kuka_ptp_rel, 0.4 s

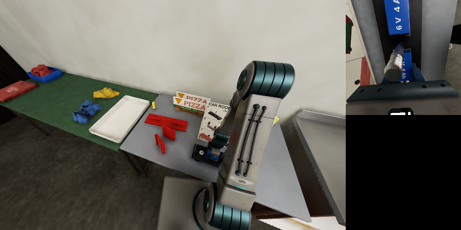R joints 9 32 -2 142 8 7 86, 361 -56 56, -1 0 -100, -97 24 1, 41. Torso joints 590. Base. Camera 3 159 782, 68 8 -73, 11 -99 0

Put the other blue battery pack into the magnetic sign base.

PTP_REL {A1 -0.07, A2 0.15, A3 -0.04, A4 -0.02, A5 0.03, A6 -0.12, A7 0.03}
GRIP(56.5)
